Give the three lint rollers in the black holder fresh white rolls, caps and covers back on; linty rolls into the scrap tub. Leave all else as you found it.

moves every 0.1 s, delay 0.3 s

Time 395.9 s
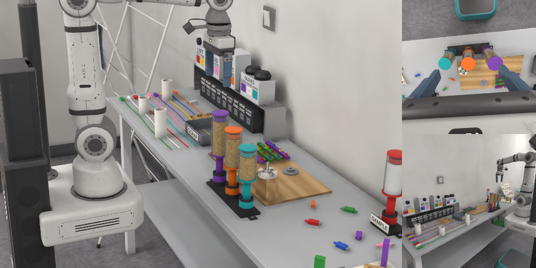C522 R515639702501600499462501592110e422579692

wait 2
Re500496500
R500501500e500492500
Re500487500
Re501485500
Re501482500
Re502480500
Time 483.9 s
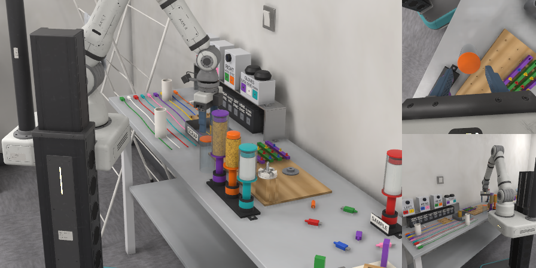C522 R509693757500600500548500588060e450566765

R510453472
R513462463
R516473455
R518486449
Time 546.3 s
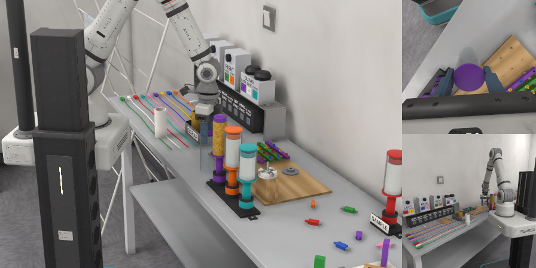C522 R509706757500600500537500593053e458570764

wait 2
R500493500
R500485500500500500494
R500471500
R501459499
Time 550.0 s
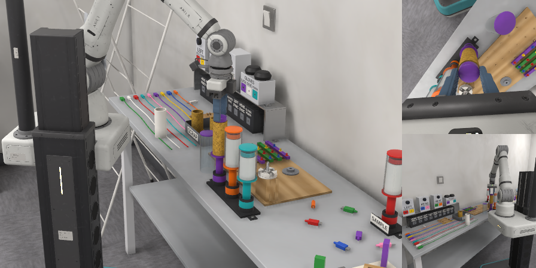C522 R518676728500600500537500593039e447565756

R503500509495500502500
R503497506497500501500
R501493504
R502488504
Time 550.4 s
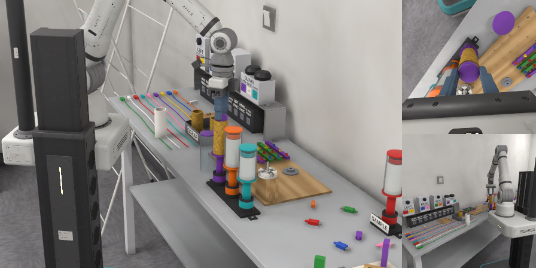C522 R519676730498600494537506593039e447565757

R501487503
R500488499503500499500
R497491493504500499500
R496493489505500498500
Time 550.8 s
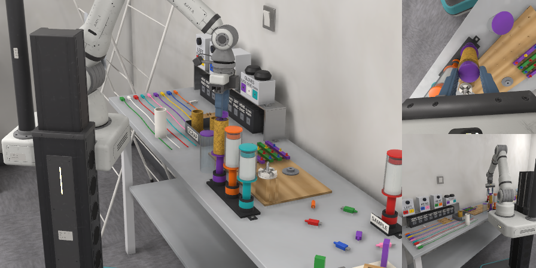C522 R519674731497600492537508592039e447565759

R496494491505500498500
R498497494503500498500
hold
R500500500
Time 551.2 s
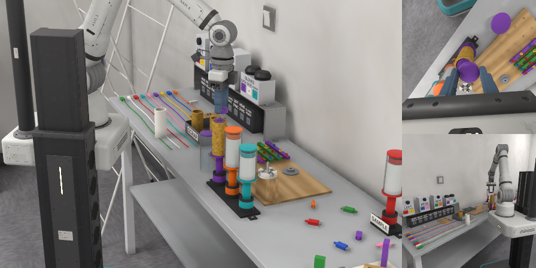C522 R518670729499600498537502593039e444564758

hold
hold
R497500506
R494499513
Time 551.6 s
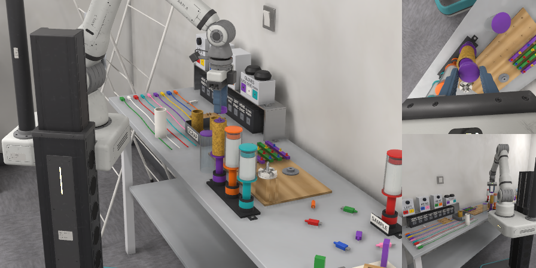C522 R518669728500600500537500593039e443564757

R487499526
R482499537
R477502546
R476506550501500501500
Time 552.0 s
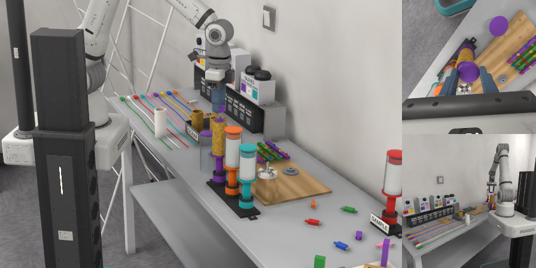C522 R516669731500600500537500593039e442563758

R476513550
R476520548
R477527545
R479533542
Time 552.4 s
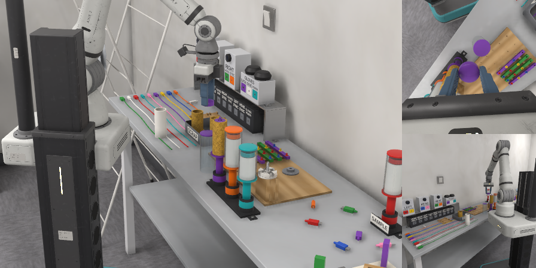C522 R507671749500600500537500593039e434560765

R482540536500500500500
R485546531
R488550524
R490553519
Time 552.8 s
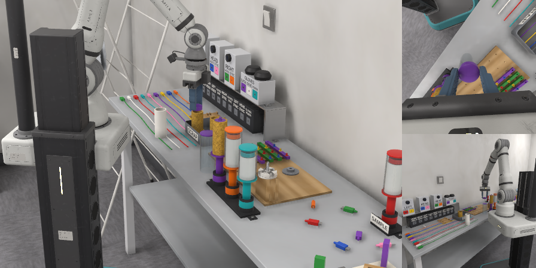C522 R498682767500600500537500593039e431559770

R492555514
R494555511
R496553507
R498550504
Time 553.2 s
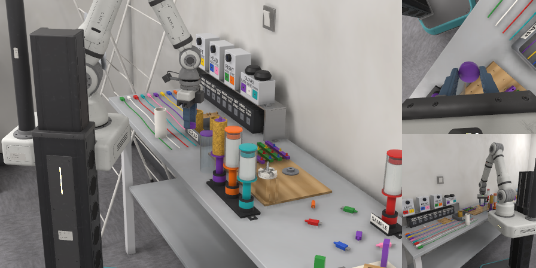C522 R493703776500600500537500593039e444563773

R499539502
R500528501
R500518500
R499512500500500500514
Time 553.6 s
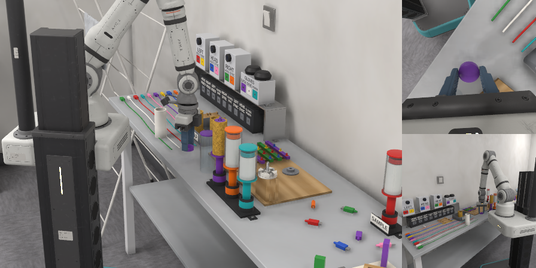C522 R492724779500600500537500593039e465575776

R500506500
R500502500
hold
hold
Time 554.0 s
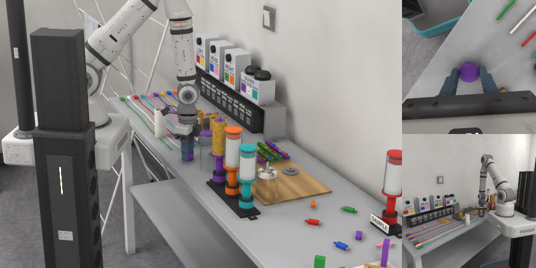C522 R492731779500600500537500593039e474581776

hold
hold
hold
hold
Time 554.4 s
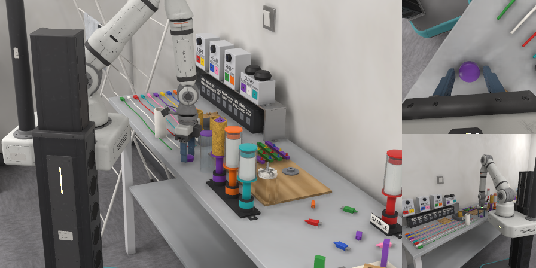C522 R492732779500600500537500593053e475582777

hold
hold
hold
hold
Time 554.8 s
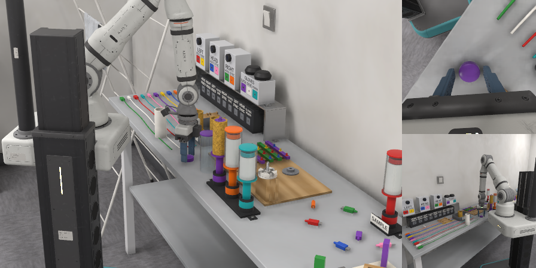C522 R492732779500600500537500593053e475582777

hold
hold
R500494500500500500507
R500486500
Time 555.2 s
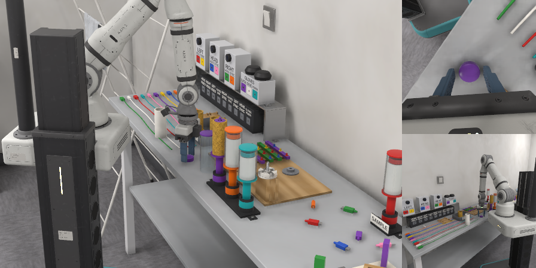C522 R492732779500600500537500593053e474582777

R501472499
R501461497
R504451494
R505447490
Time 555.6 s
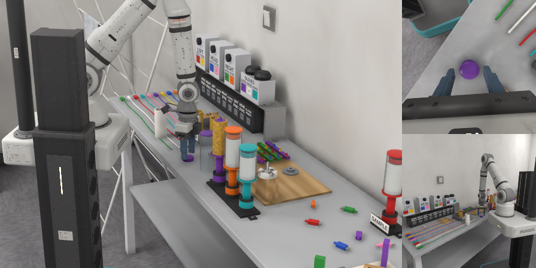C522 R492728779500600500537500593058e472580776

R509446484
R511449478
R514452473
R516455469
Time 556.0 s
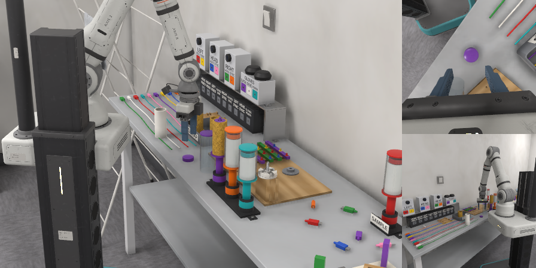C522 R494708776500600500537500593060e455568774

R518459465
R519463462
R521467459500500500500
R522470456
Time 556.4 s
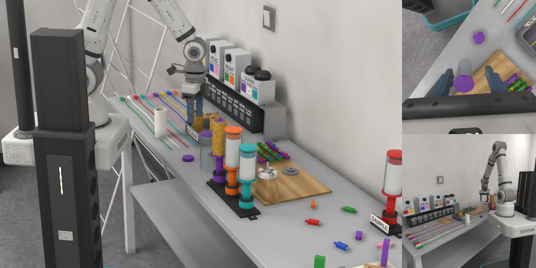C522 R499689765500600500537500593060e439561769

R523474454
R523477454
R522481456
R520484460
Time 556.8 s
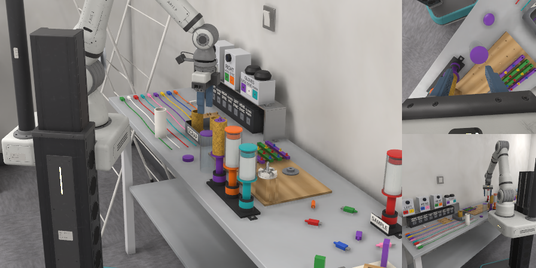C522 R508676748500600500537500593060e436560765

R514489470
R509493481
R504497492
hold
